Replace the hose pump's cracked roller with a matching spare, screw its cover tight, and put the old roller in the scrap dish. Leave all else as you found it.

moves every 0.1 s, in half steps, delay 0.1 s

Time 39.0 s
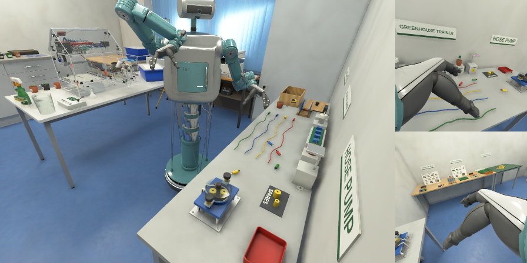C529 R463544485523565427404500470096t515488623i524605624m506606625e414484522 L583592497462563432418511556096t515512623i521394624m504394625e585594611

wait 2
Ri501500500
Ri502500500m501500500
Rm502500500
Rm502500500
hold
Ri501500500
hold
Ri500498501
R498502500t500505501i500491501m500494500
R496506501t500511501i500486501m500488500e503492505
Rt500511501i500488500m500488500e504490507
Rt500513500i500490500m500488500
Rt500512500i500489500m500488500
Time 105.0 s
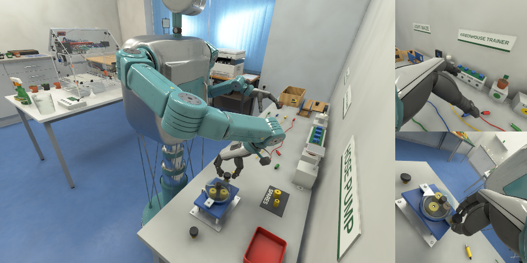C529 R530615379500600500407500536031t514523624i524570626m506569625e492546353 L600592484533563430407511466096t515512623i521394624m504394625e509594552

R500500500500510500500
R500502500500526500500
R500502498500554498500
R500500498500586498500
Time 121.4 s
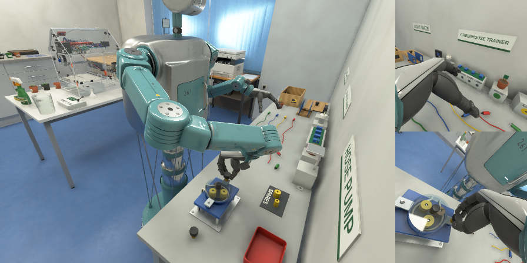C529 R531615379500600501432499573019t514530624i524564626m506564624e485549349 L600592484533563430407511466096t515512623i521394624m504394625e509594552

R498500500500446498500t499500500i500501500m500501500
R498500500500474498500t499499500i500501500m500502500
Rt500499500i500502500m500502500
Rt500498500i500503500m500503500
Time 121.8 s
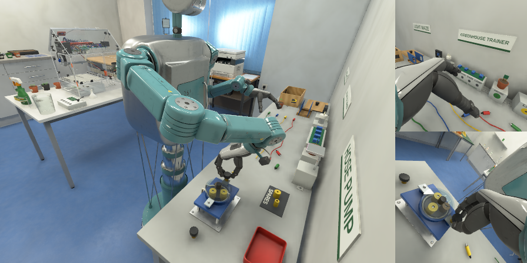C529 R530615379500600501407500537022t515528625i524565626m506565625e491548353 L600592484533563430407511466096t515512623i521394624m504394625e509594552

R500500500t500496500i500506500m500505500
R500500500500500500500t500495500
Rt500497500
Ri499501500
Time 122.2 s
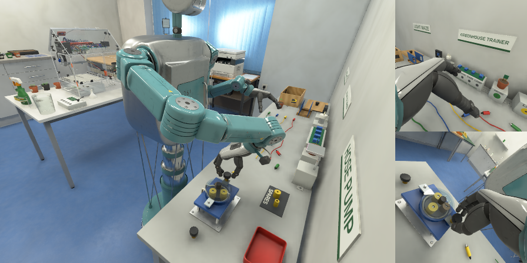C529 R530615379500600500407500537031t514524625i525570626m506570625e491548353 L600592484533563430407511466096t515512623i521394624m504394625e509594553

R502500500500510500500m501500501
R502500500500524500500t501500500e492496494
R500502498500554500500
R500502498500586500500
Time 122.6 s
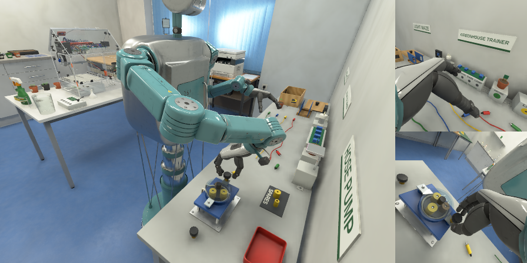C529 R531615379500600500410500544033t515523625i524571626m506571625e491548352 L600592484533563430407511466096t515512623i521394624m504394625e509594553

R498502499500606500500e430508459
R498500499500612500500
R500498498500612500500
R500500500502612500500e402496462
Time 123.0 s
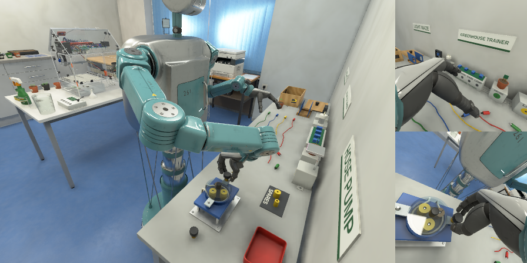C529 R530615379500600499459501591033t515523625i524571626m507570626e478549345 L600592484533563430406511466096t515512623i521394624m504394625e509594552

R500500500501612498500
R498500500500612498500
R496500501500606500500
R498498500502592500500
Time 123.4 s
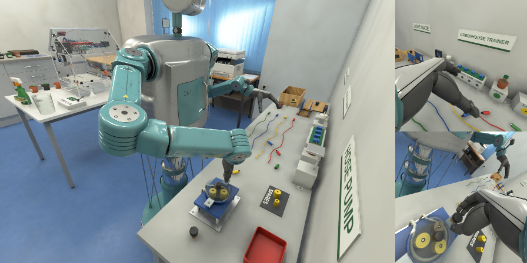C529 R530615378499600499538501592033t515523625i524571626m507570626e458548339 L600592484533563430406511466096t515512623i521394624m504394625e509594553

R498500500501584498500
R499500502501580498500e457514502
R499500504502582500500e462544511
R500500502500586500500e470568520
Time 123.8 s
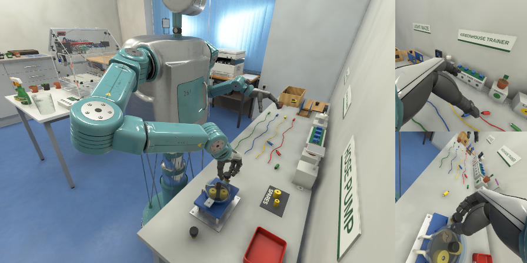C529 R530615379500600500585500552033t515523625i524571626m507570626e447548338 L600592484533563430406511466096t515512623i521394624m504394625e509594553

R500500500500598500500
R502500500500608498500
R504498499500614498500
R504498499498616499500t500504500i500495500m500496500
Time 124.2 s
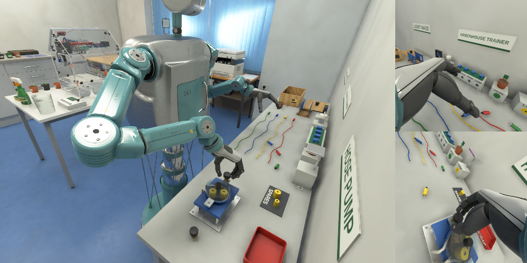C529 R530615379499600500599501487033t515523625i524571626m507570626e444561342 L600592484533563430407511466096t515512623i521394624m504394625e509594553

R502500500498616500500t500505500i500494500m500494500
R500500500498608500500t500505500i500494500m500494500
R499500502499580502500t500505500i500493500m500494500e567542547
R500500502499550502500t500500499i500494500m500494500e551508523
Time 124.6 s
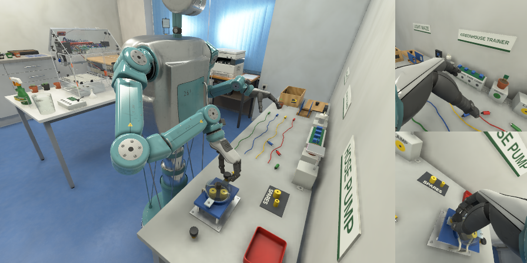C529 R530615379501600501559500419024t515527625i524566626m507565626e459576352 L600592484533563430407511466096t515512623i521394624m504394625e509594552

R500502500499524502500t500503499i500497499m500497499
R500502500499504502500t501509498i499496498m499495497
R499502502500484502500t502517496i499494497m499494496
R499500502500462500500t503517496i499493498m499493497e474476471
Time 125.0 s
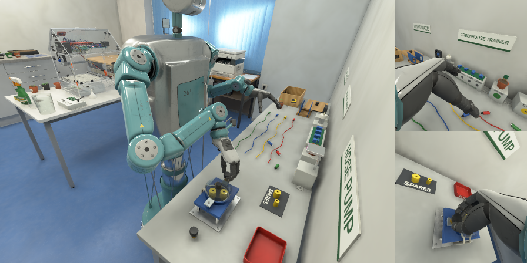C529 R530615379500600500539500408021t514527624i524563626m507563626e465577355 L600592484533563430407511466096t515512623i521394624m504394625e509594552

R500500500500430500500i499492498m500492497
R500500500500402500500
R500500500500388500500i498491497
R498500500502386500500t501515495e424424457
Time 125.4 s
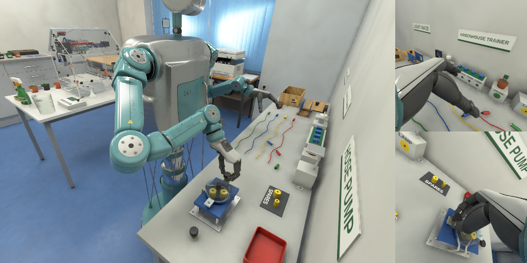C529 R530615379500600500576500435019t516529624i524564626m506563625e456570347 L600592484533563430406511466096t515512623i521394624m504394625e509594553

R498502500502386501500
R498502500502390500500e473426472
R498500500502404500500e503426477
R498500500502418500500e522426480
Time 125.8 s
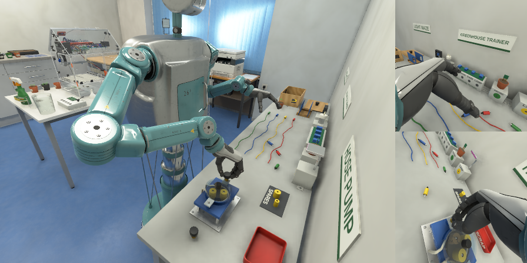C529 R530615379500600499599501511019t516529624i523564625m506563625e444555340 L600592484533563430407511466096t515512623i521394624m504394625e509594552

R498500500500424502500
R500500498500426502500
R500500498500426502500
R500500498500422500500
